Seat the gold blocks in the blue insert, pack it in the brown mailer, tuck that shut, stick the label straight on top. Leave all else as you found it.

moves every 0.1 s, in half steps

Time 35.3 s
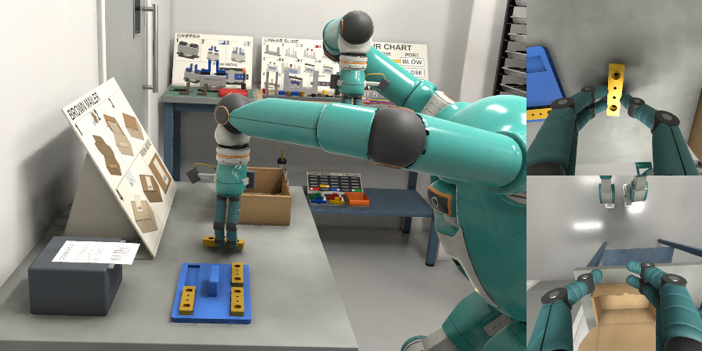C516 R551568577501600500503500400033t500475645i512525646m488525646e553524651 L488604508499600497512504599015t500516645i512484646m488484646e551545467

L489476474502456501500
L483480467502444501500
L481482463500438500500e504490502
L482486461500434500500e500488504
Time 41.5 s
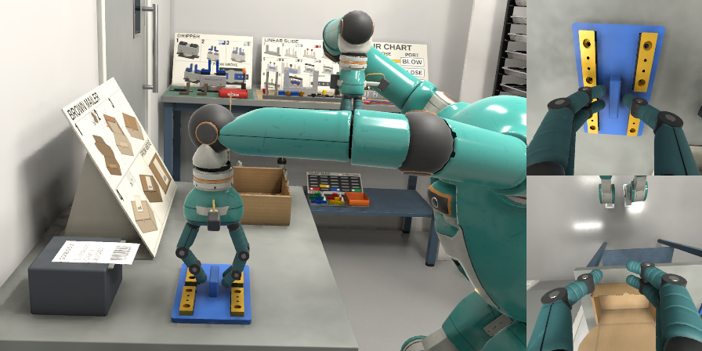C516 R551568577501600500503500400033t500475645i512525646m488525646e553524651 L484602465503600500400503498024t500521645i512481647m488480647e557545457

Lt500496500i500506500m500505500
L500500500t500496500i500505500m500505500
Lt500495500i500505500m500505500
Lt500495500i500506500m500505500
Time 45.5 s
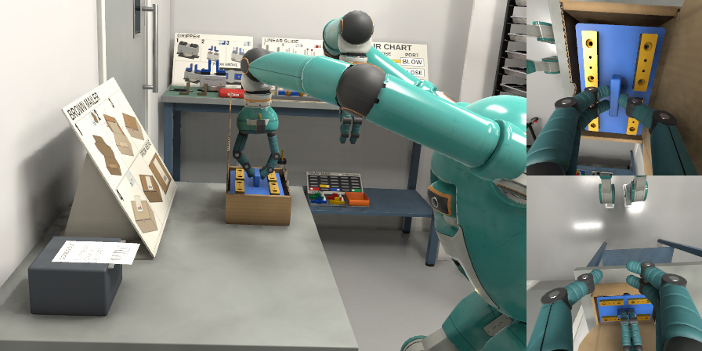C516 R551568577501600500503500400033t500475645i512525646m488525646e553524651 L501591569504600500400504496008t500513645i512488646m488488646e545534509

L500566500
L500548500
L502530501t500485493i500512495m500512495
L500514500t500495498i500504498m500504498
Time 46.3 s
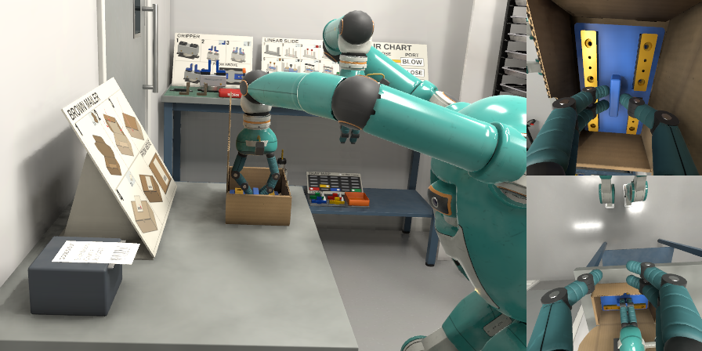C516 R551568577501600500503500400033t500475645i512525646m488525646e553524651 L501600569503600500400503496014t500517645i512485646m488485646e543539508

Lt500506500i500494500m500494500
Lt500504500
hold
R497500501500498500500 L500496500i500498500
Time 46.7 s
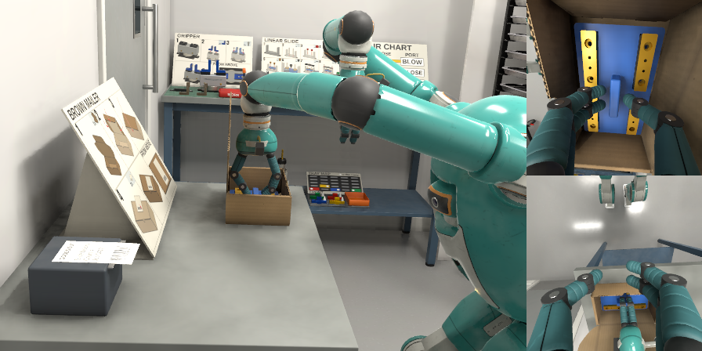C516 R551568577501600500503500400033t500475645i512525646m488525646e553524651 L501601569503600500400503496024t500521645i512480647m488480646e543539508

R486500513500488500500 L500482500
R472500528501474503500 L500460500
R452500545500458504500 L503434499
R436500559502444505500 L506416496500500504500
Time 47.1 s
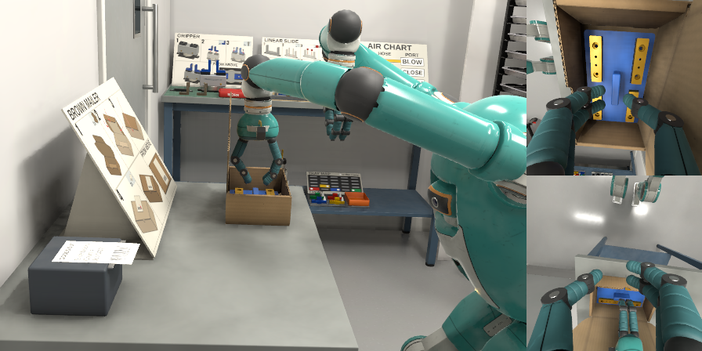C516 R542568585498600499527500404033t500475645i512525646m488525646e553527655 L502590569503600500400503496025t500521645i512480647m488480646e544536508

R430500565504440506500e511528544 L515410492500500518500e524436479
R429502567504438506500e515526541 L518410487499500529500t500505500i500495500m500495500e534426461
R430500565504436506500e512526538 L510408485500500540500t500513500i500487500m500487500
R429500567505436507500 L495406488499500546500i500488500
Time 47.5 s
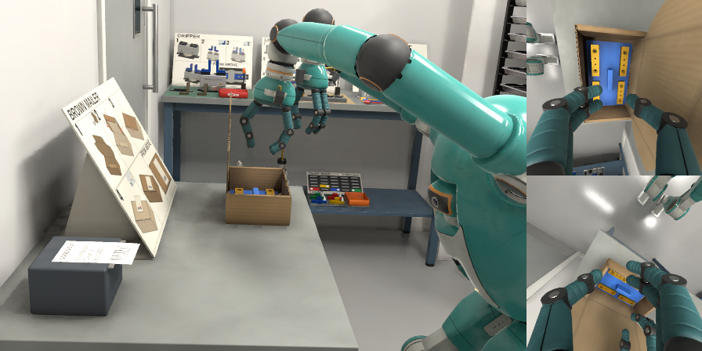C516 R529568597495600499563503422033t500475645i512525646m488525646e555534664 L504572566483598500402483496033t500526645i512475647m488476646e551521501

R429502567505436507500 L482406491498502544500
R429502567506436505500 L472406493499502538500e522472489
R428500566508436506500 L463404492500500531500e513484496
R429500564508438506500 L458408490501500530500e506492501
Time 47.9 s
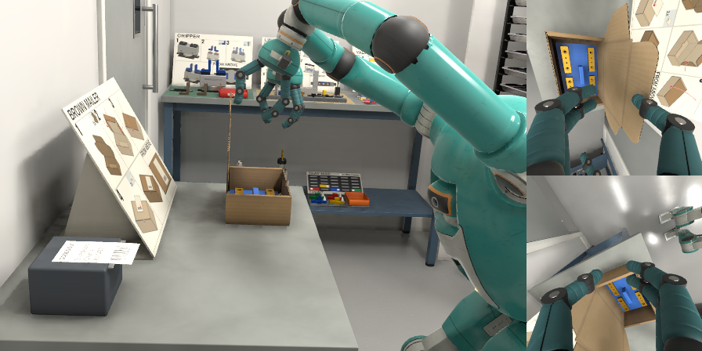C516 R511568614490600499594509466033t500475645i512525646m488525646e557539669 L496549564453588499412453497050t500534645i512467647m488467646e557513498

R435500561508442506500 L454420490499500529500e505494503
R442502556508448506500 L443438489499500529500
R458500539506462505500 L433458486499500529500
R475500523503476504500 L430480484500500527500
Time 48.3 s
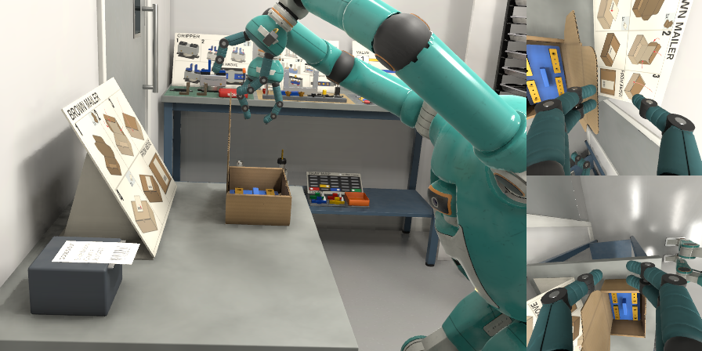C516 R501568624487599499599513497033t500475645i512525646m488525646e557541670 L485537562437578499422437498050t500534645i512467647m488467646e557512499

R488500510 L444494487501500521500
R496500503502496501500 L464498491500500513500
R500500500 L484498496
hold
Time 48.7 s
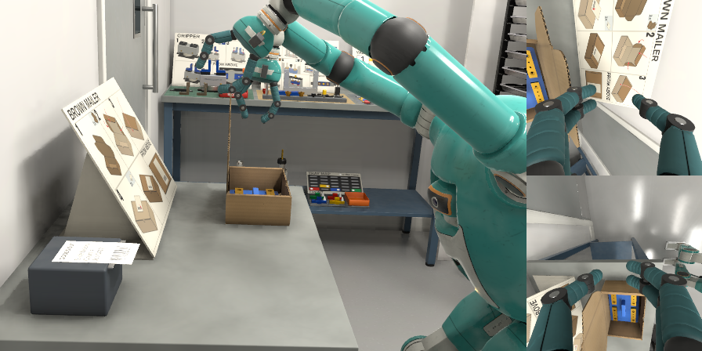C516 R499568625486599500599514503033t500475645i512525646m488525646e557541670 L476536559429571499429429498050t500534645i512467647m488467646e556514499

hold
hold
hold
L502510496
L506520492500498500500
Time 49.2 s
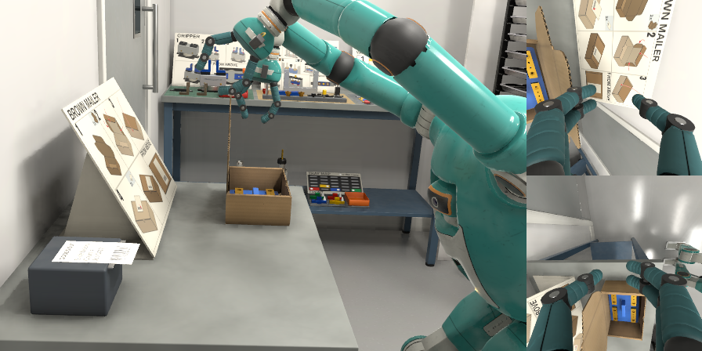C516 R499568625486599500599514502033t500475645i512525646m488525646e557541671 L477537559429571498429429498050t500534645i512467647m488467646e556514498

L507522495
L507516499
L512510499
L521510499
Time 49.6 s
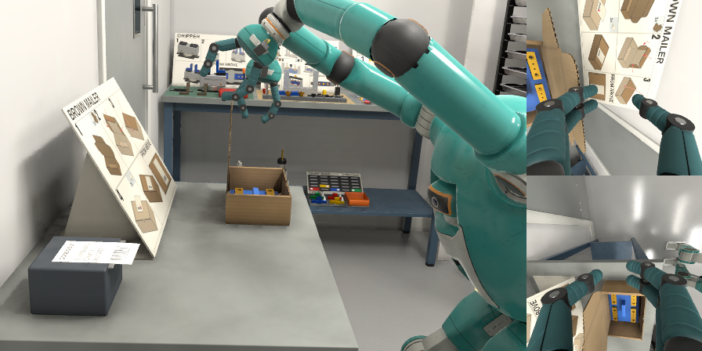C516 R499568625486599500599514502033t500475645i512525646m488525646e557541671 L479539559429571498429429497048t500534645i512469646m488469646e556515496

L525512499
L525514499i500496501m500497501
L524518501i500495501m500496501
L524522501i500493501m500494501
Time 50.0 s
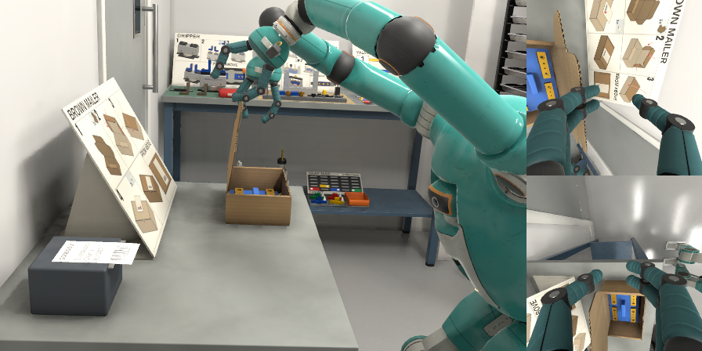C516 R499568625486599500599514502033t500475645i512525646m488525646e557541671 L484540559429571498430429497046t500534645i512472646m488471646e557513493

L529526501i500492501m500493501e493514483
L531534500i500490501m500491501
L527546500i500489501m500490501
L520556501i500487502m500489502
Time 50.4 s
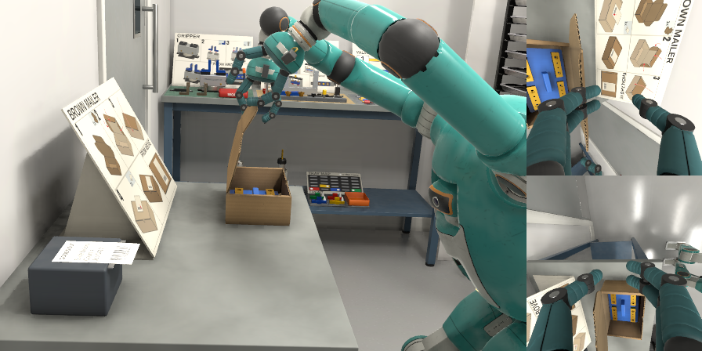C516 R500568625486599500599514502033t500475645i512525646m488525646e557541671 L493544559430571498429430497045t500534645i512472645m488472646e557514489

L509566500499500497500i500486502m500487502
L498558499499500497500i500489501
L494538499500500491500
L491528500500500482500
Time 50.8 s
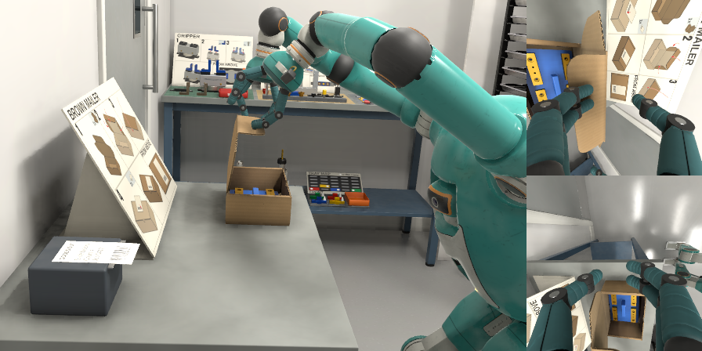C516 R499568625486599500599514502033t500475645i512525646m488525646e557541671 L493554559434575499425434497054t500534645i512463647m488463647e555518488

L487526500499500479500i500497500m500498500
L485528499499500479500i500497501m500499500
L485528499500500478500i500498501
L485526499500500478500i500499501m500500501
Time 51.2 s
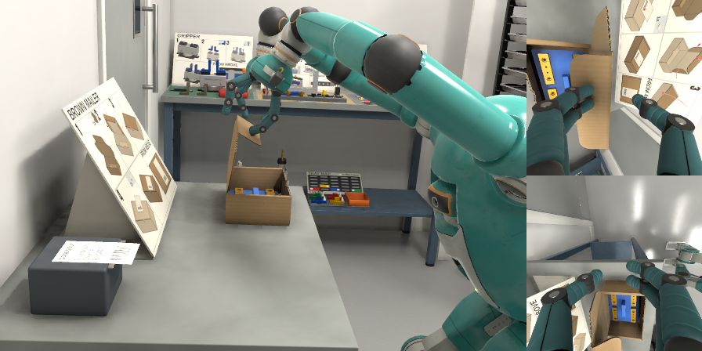C516 R499568625486599500599514502033t500475645i512525646m488525646e557541671 L491558559447585499415447497053t500534645i512464647m488463647e552521491

L485526499499500479500i500499501
L487524498500500482500m500501500
L496510500500500500500i500499501m500502500
L506492501500500518500
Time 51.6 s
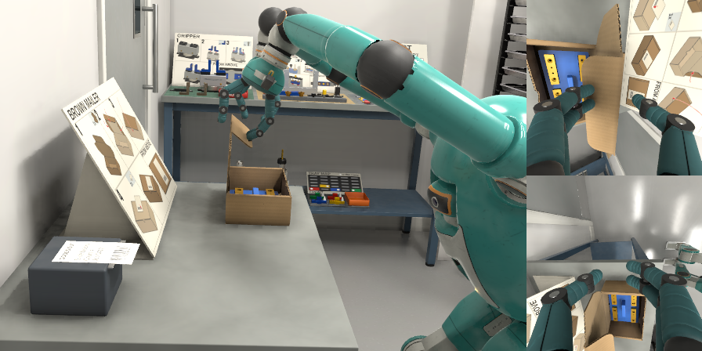C516 R499568625486599500599514502033t500475645i512525646m488525646e557541671 L490561559454589499411454497053t500534645i512464647m488465647e551523494

L518470500499500529500i500501500m500502499
L520452501500500531500
L506438501500500527500i500501500
L494432499499500520500i500501500e521470499
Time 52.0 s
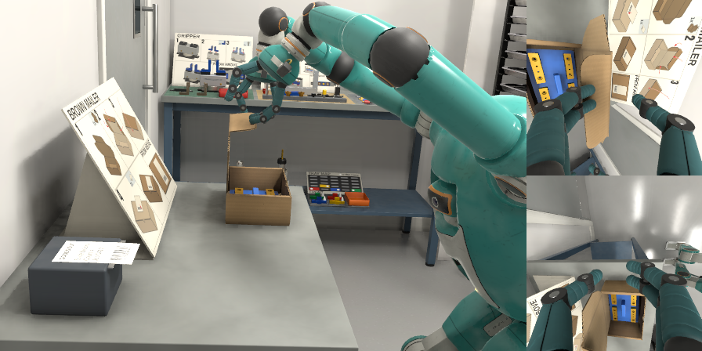C516 R499568625486599500599514502033t500475645i512525646m488525646e557541671 L492549559435576498424435497051t500534645i512465647m488467646e555518490

L486440493499500511500e516476504
L485454490500500504500i500501499
L488474492
L495488497
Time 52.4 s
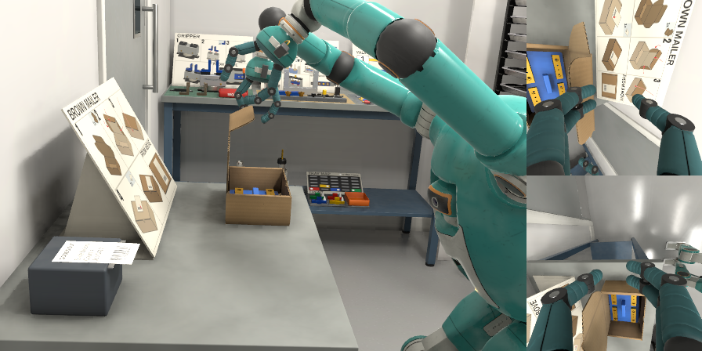C516 R499568625486599500599514502033t500475645i512525646m488525646e557541671 L489541557433574498426433497051t500534645i512467646m488467646e557514491

hold
hold
hold
L494504481501500498500t500496500i500505500m500504500
L490508459500502496500
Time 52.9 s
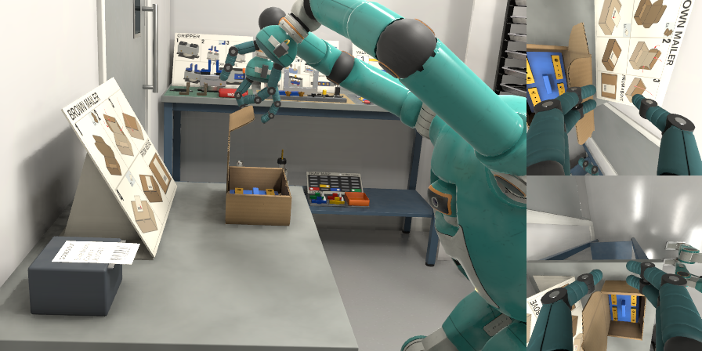C516 R499568625486599500599514502033t500475645i512525646m488525646e557541671 L489541556433575498426433497050t500534645i512467646m488467646e557515489

L486516432499506493500t500496500m500504500
R496500498499500502500 L482520412499506493500t500496500i500505500m500504500
R485498490500498509500 L482528403499506493500t500496500i500505500m500504500
R472498484498496517500 L483532410499506493500t500496500m500504500
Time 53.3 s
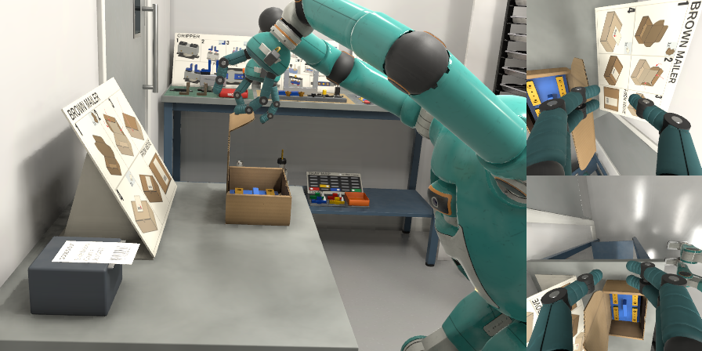C516 R497568624483599499599517503033t500475645i512525646m488525646e557541670 L486545539437578501422437501039t500528645i512473646m488472646e559519475

R464498479497496523500 L485532434501504494500t500498500i500501500m500501500e512520450
R460498477499496524500 L488532458500502496500t500491498i500506499m500506499
R460498477499494524500e499496497 L490534470499502497500t500498500i500501500m500501500
R460498477499494524500 L490534472499502497500t500493498i500506499m500506499
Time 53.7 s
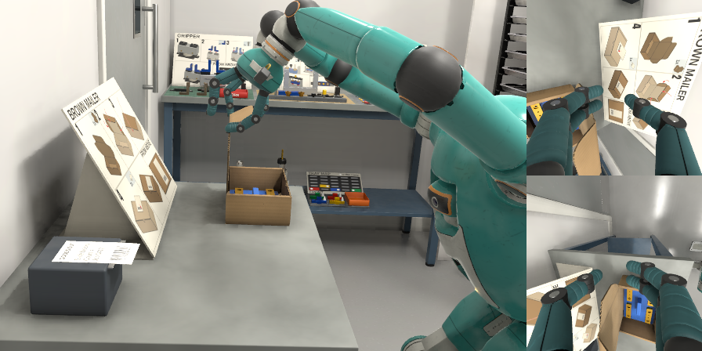C516 R489567619467594497594533506033t500475645i512525646m488525646e556542670 L483553527440580502420440503029t500522644i512478646m488476646e561524466

R464498479497496523500 L489534478t500503501i500498501m500499501
R467500481498496521500 L489536486499502497500
R469498482498496521500 L488534492499502497500m500498501
R469498482499496520500 L488534494
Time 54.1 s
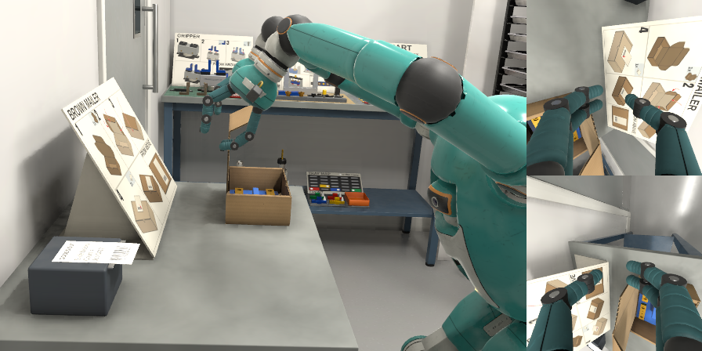C516 R481567615452587495587549508033t500475645i512525646m488525646e555543669 L480560524442581503419442504032t500524645i512476647m488476647e560527464

R472500485500496518500 L488532496501500498500
R478500486500496513500 L490528502
R489500486498498508500 L495514511501502498500
R499500484 L501504516
